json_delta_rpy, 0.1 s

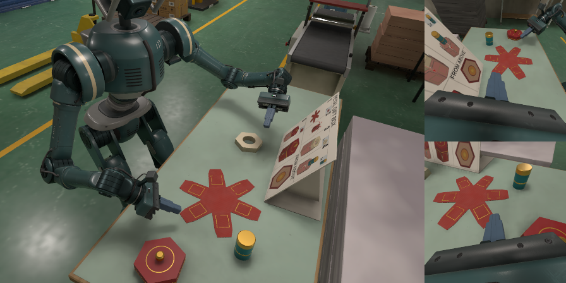R 499 -233 74, 61 57 -55, 75 -64 16, 0. L 537 192 187, 29 -82 -49, -96 -23 -17, 0. Base. Camera 864 -609 771, -44 63 -63, 78 62 8

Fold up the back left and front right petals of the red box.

{"right": {"position": {"x": 0.4, "y": 1.5, "z": -3.2}, "rotation": {"roll": -0.2, "pitch": 0.2, "yaw": -0.4}}, "left": {"position": {"x": 7.7, "y": -11.8, "z": -18.0}, "rotation": {"roll": 0.8, "pitch": -0.2, "yaw": 1.4}}}
